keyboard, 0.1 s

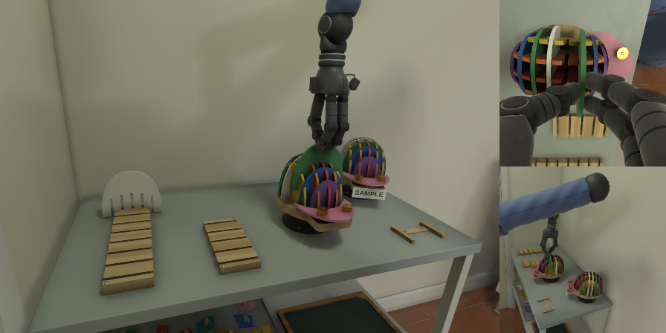R 192 173 732, 1 100 -6, 33 -6 -94, 0, tips 0 -12 176, 15 10 178, -15 10 178. Camera 1216, 2 32 95, 100 -5 0

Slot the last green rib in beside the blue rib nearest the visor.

> f5
